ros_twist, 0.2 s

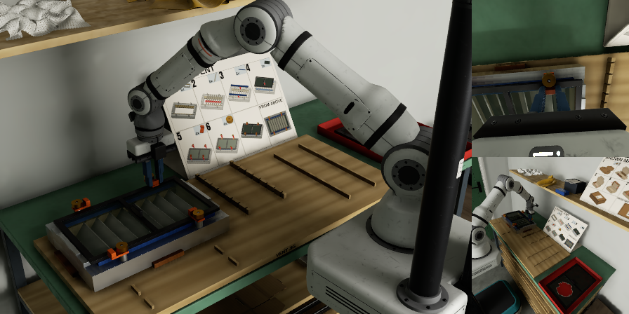R 656 219 97, 0 -1 -100, -6 -100 1, 19. Camera -490 947 886, 66 -58 -48, -66 -75 -1

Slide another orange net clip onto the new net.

twist: {linear: {x: -0.002, y: 0.002, z: 0.000}, angular: {x: 0.01, y: 0.00, z: -0.03}}
gripper: {position: 0.016}
